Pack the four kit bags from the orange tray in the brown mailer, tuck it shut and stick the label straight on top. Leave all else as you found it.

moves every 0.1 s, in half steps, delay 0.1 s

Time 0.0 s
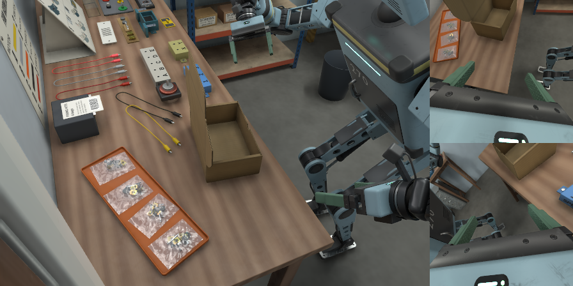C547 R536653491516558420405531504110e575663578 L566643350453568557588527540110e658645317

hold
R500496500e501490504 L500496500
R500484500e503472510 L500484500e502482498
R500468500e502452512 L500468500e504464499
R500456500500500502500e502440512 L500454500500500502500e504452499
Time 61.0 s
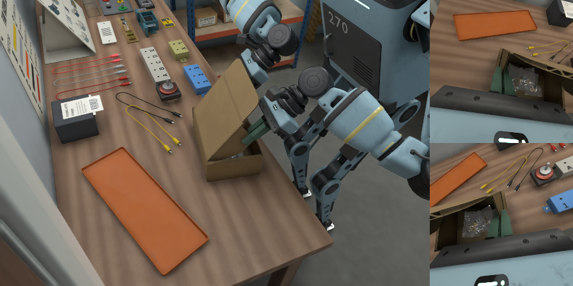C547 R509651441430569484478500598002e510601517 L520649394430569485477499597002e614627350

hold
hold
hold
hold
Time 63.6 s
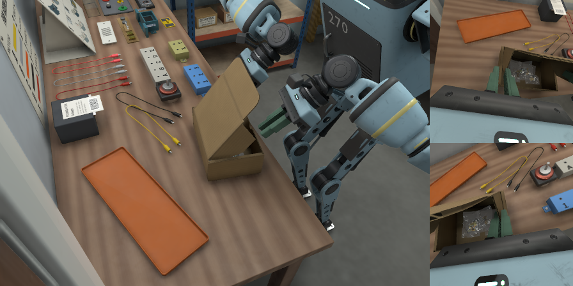C547 R509651442430569484477500597002e509599517 L530635389430571496494500600012e626614342

L453420489502540500500
R500506502 L451428513502540502500
L460448539502538502500
L470474574500538500500e440498513
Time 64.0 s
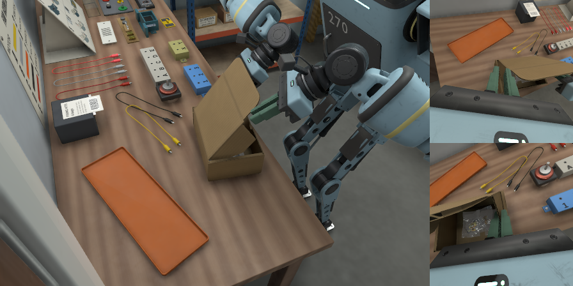C547 R509651442430570483477500597002e509599518 L520620389431570516523500597012e618609342

L475492597500538500500e433504520
L477500608500538502500
L482502606500536502500
L485502601502534500500
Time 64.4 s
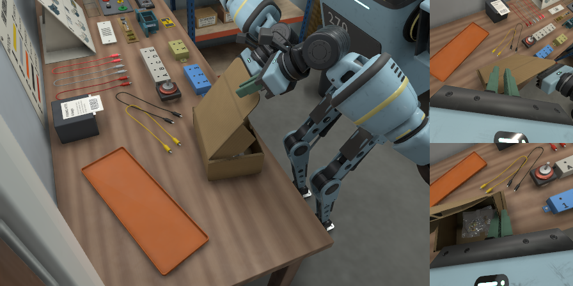C547 R509651442430570483477500597002e509599518 L515617409438570535549500587012e603611347

L489506590502530500500
L501510567500518500500
L512514545500508500500
L510510520
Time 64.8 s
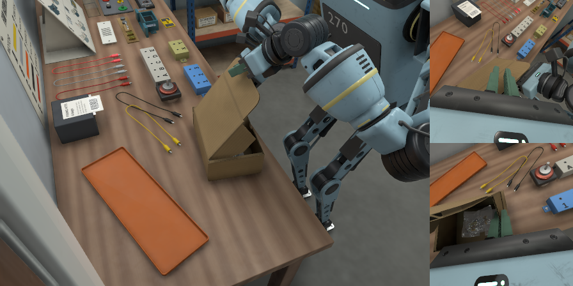C547 R509651442430570483477500597002e509599518 L515619427445570546564500577012e595614352

hold
L500502500
hold
hold
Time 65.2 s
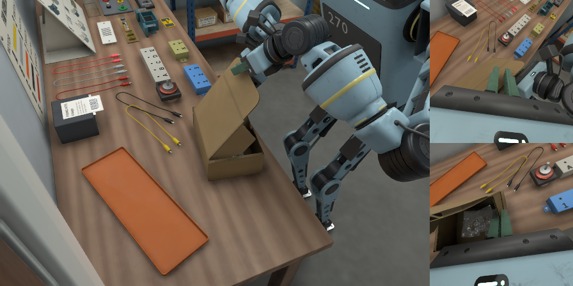C547 R509651442430570483477500597002e509599518 L516620428445569546565500576012e595614352

hold
hold
hold
hold
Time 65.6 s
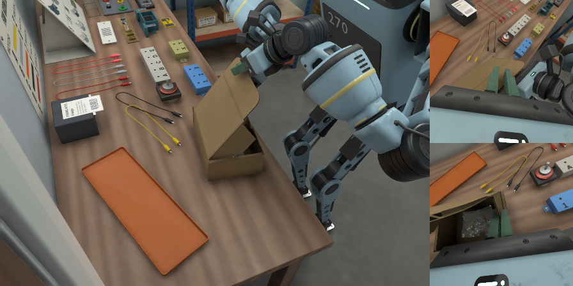C547 R509651442430570483477500597002e509599518 L516620428445569546565500576012e595614353

hold
hold
hold
hold
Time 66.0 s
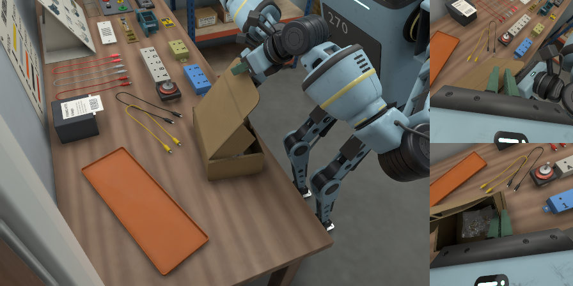C547 R509651442430570483477500597002e509599518 L516620428445569546564500576012e595614352

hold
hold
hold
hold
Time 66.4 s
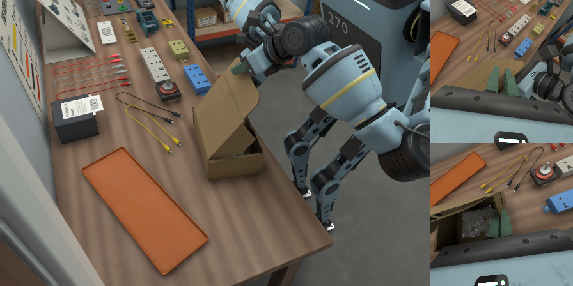C547 R509651442430570483477500597002e509599518 L516620428445569546564500576012e595614352

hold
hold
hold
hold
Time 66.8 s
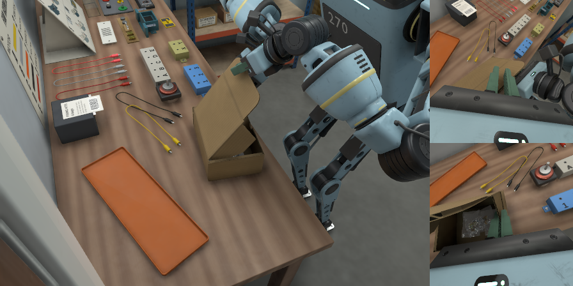C547 R509651442430570483477500597002e509599518 L516620428445569546564500576012e595614352

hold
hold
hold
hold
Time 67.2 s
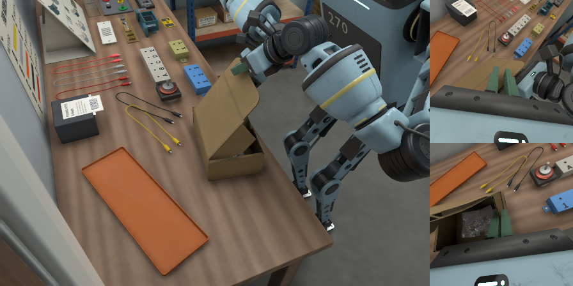C547 R509651442430570483477500597002e509599518 L516620428445569546564500576012e595614352

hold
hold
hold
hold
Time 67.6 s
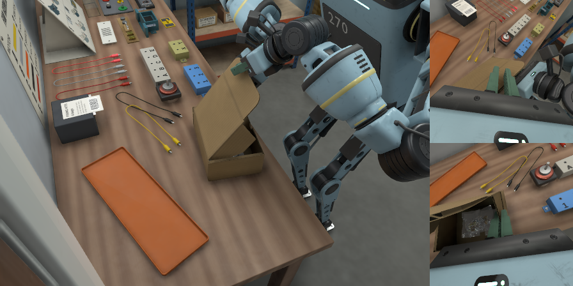C547 R509651442430570483477500597002e509599518 L516620428445569546564500576012e595614352

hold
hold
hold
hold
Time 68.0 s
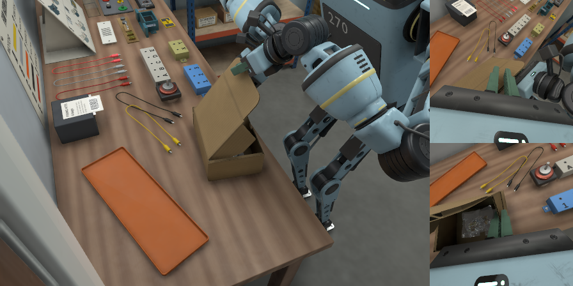C547 R509651442430570483477500597002e509599518 L516620428445569546564500576012e595614352

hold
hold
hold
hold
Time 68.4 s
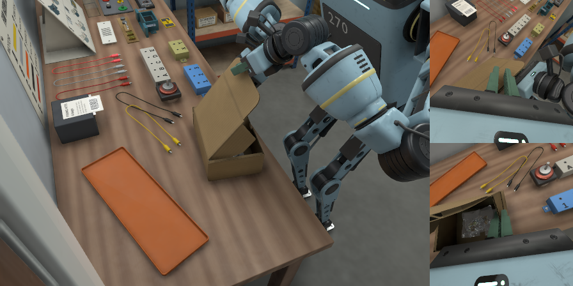C547 R509651442430570483477500597002e509599518 L516620428445569546564500576012e595614352

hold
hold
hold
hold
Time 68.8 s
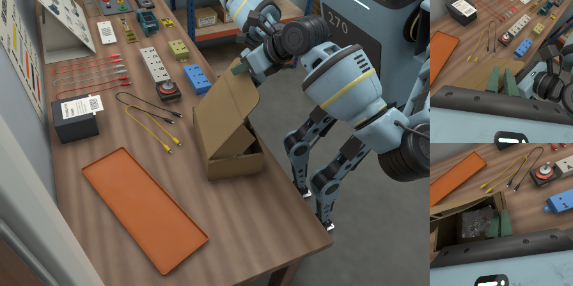C547 R509651442430570483477500597002e509599518 L516620428445569546564500576012e595614352

R500506500501500496510 L500500500500500500488
hold
hold
hold
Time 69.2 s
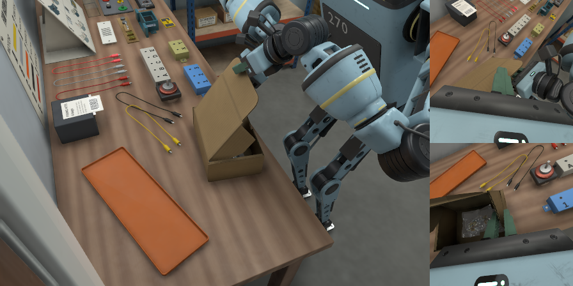C547 R509651442431570484477500597012e509600518 L516620428445569546564500576000e595614352

R504496501
R521478506502498500500e499474494 L508504500
R541456512e498462491 L516506501500502500500
R548446515500496500500
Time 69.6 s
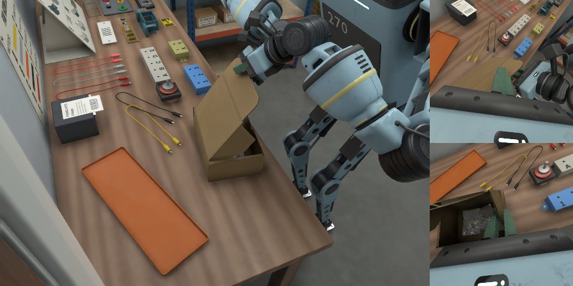C547 R514646444431571483476500597012e509595517 L517620428445569547565500576000e596614352

R545450523500492500500
R519464540498480500500
R490486553496470497500
R452516540491468496500
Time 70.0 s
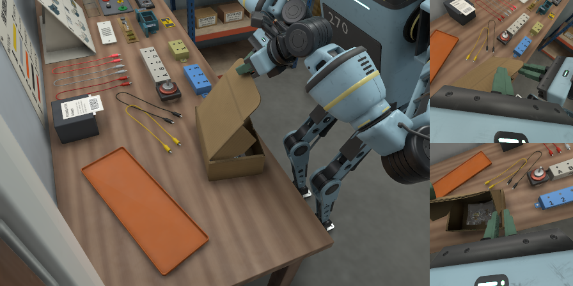C547 R518639451435571473463502593012e507591528 L518620428445569547565500576000e597615352

R424542514485470495500e496518629 L504504503
R411552497481470494500e506524617 L518520503
R409548487479468494500e514524598 L531536506
R407544476479468494500e513522570 L541544508
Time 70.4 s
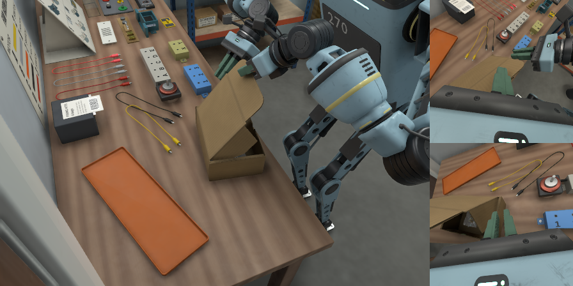C547 R501649452447569450443515581012e508595552 L521624429445569547565500576000e600617351

R407536464479470494500e509516536 L541544508
R411538454481468492500e503514507 L539548508
R421534446479468494500e497508481 L535548507
R456542433479470494500 L531554506
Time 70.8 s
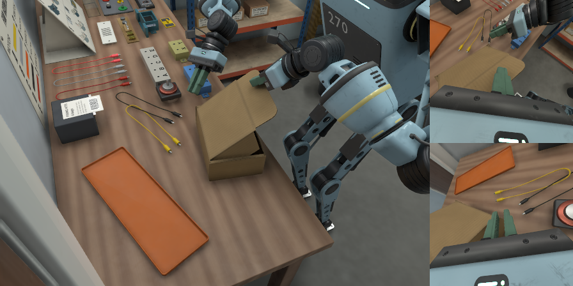C547 R482657443464562430427529563012e508598555 L530634431445569547565500576000e608621349

R492542425481474494500 L528552505498500500500
R512536447489482496500 L526556505
R517522477494492499500 L522556504
R511510496 L518556503
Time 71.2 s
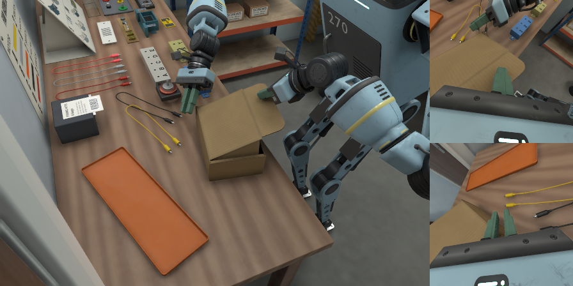C547 R483664433476556421421536549012e508603547 L535645432445569547565500576000e614626349

L516554503e524514501
L510534502
hold
L500502500
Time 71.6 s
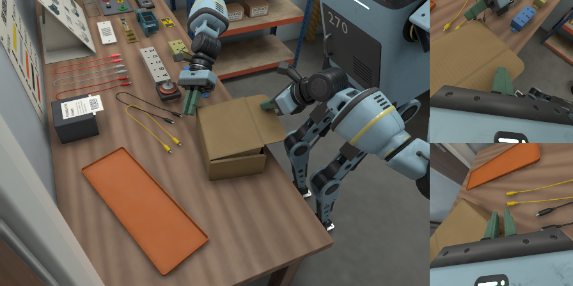C547 R483664433476556420421536549012e508604547 L538653432445569547565500576000e618628349

hold
hold
hold
hold
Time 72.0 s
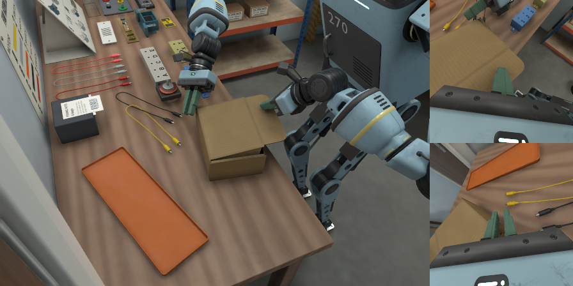C547 R483664433476556420421536549012e508604547 L538653432445569547565500576000e618628349

hold
hold
hold
hold
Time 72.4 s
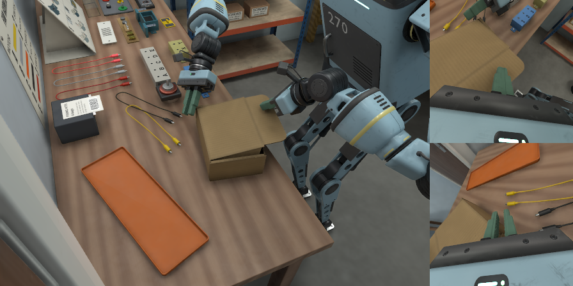C547 R483664433476556420421536549012e508604547 L537653432445569547565500576000e618628349

hold
hold
hold
hold
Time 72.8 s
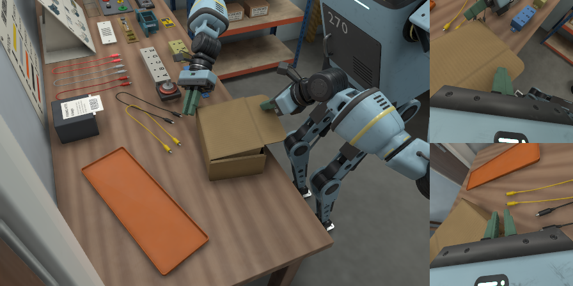C547 R483664433476556420421536549012e508604547 L537653432445569547565500576000e618628349

L500500500
hold
hold
hold
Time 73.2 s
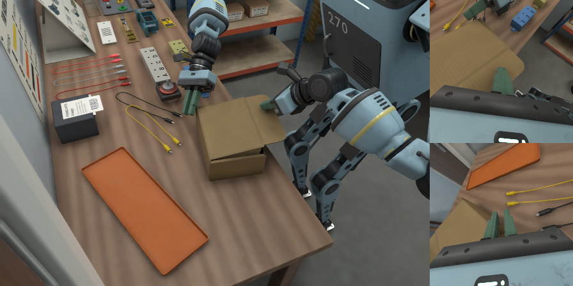C547 R483664433476556420421536549012e508604547 L537653432445569547565500576000e618628349

hold
hold
hold
hold
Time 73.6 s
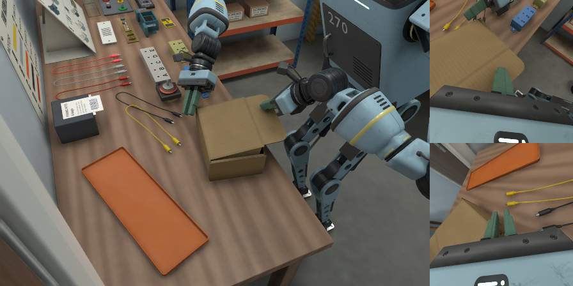C547 R483664433476556420421536549012e508604547 L537653432445569547565500576000e618628349

hold
hold
hold
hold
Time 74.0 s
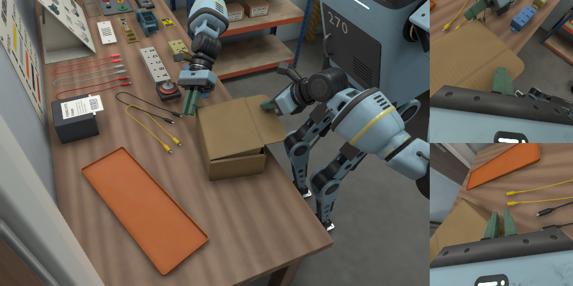C547 R483664433476556420421536549012e508604547 L537653432445569547565500576000e618628349

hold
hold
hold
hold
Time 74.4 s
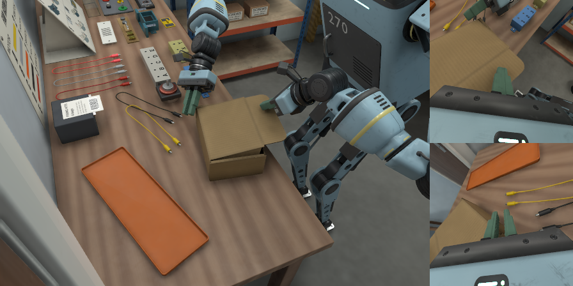C547 R483664433476556420421536549012e508604547 L537653432445569547565500576000e618628349

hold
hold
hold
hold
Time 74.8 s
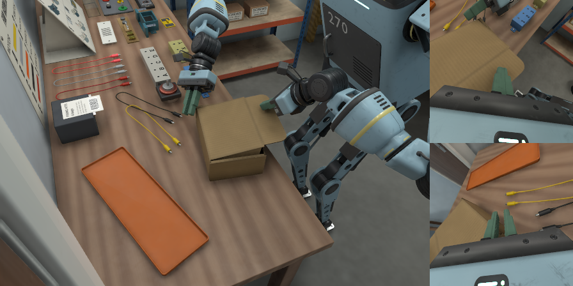C547 R483664433476556420421536549012e508604547 L537653432445569547565500576000e618628349

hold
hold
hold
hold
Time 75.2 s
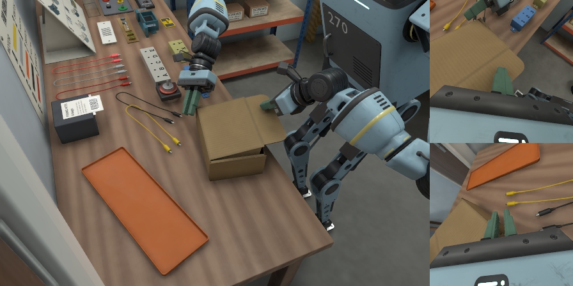C547 R483664433476556420421536549012e508604547 L537653432445569547565500576000e618628349

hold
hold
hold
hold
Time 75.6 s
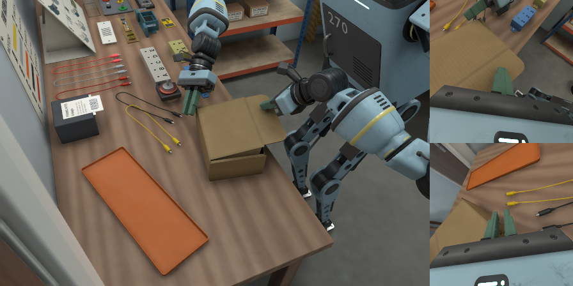C547 R483664433476556420421536549012e508604547 L537653432445569547565500576000e618628349

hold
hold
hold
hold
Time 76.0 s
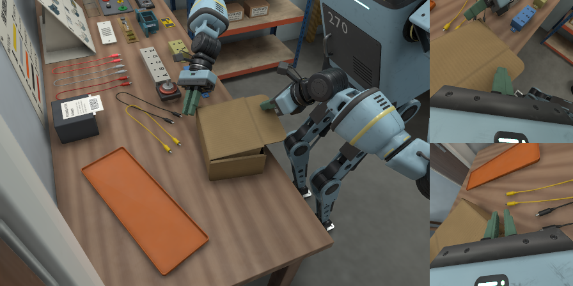C547 R483664433476556420421536549012e508604547 L537653432445569547565500576000e618628349

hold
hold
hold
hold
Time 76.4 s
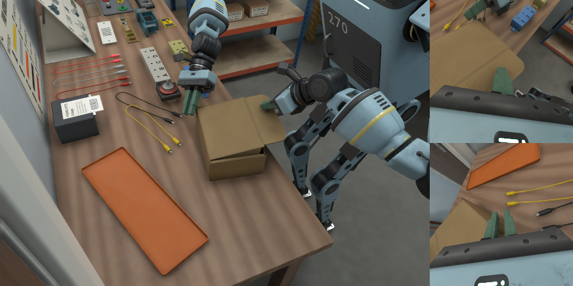C547 R483664433476556420421536549012e508604547 L537653432445569547565500576000e618628349

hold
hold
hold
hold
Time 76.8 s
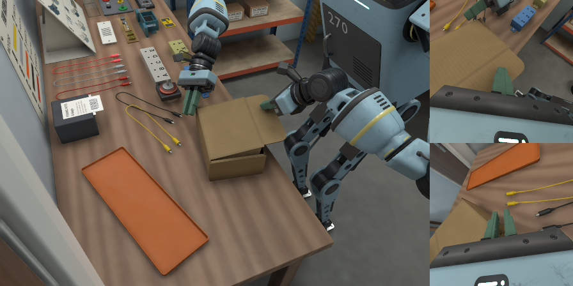C547 R483664433476556420421536549012e508604547 L537653432445569547565500576000e618628349

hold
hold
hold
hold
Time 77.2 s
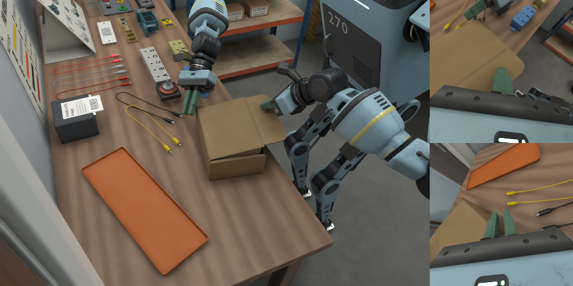C547 R483664433476556420421536549012e508604547 L537653432445569547565500576000e618628349

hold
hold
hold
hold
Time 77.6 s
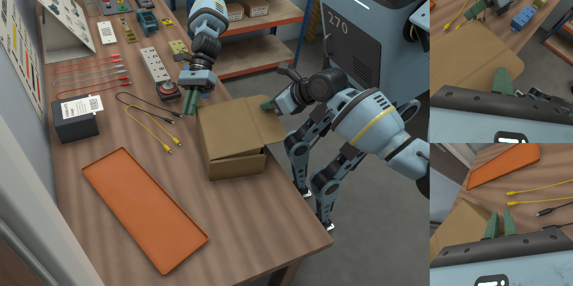C547 R483664433476556420421536549012e508604547 L537653432445569547565500576000e618628349

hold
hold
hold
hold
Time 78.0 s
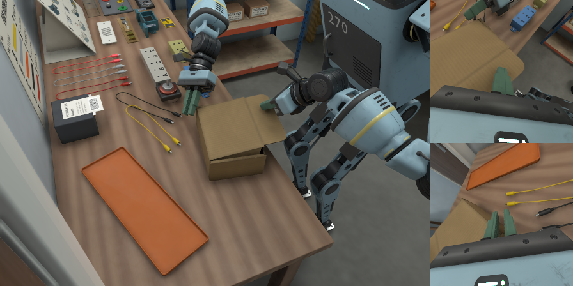C547 R483664433476556420421536549012e508604547 L537653432445569547565500576000e618628349

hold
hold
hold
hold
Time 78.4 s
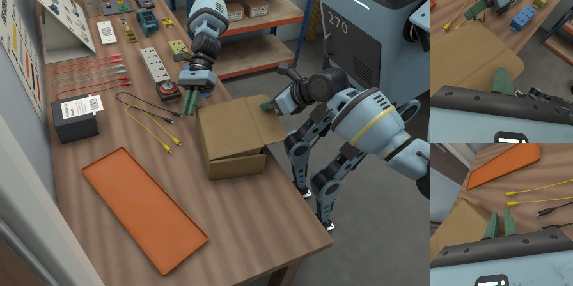C547 R483664433476556420421536549012e508604547 L537653432445569547565500576000e618628349

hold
R502500500 L502504500
R506500501 L512528500
R510500502 L520554502500502500500
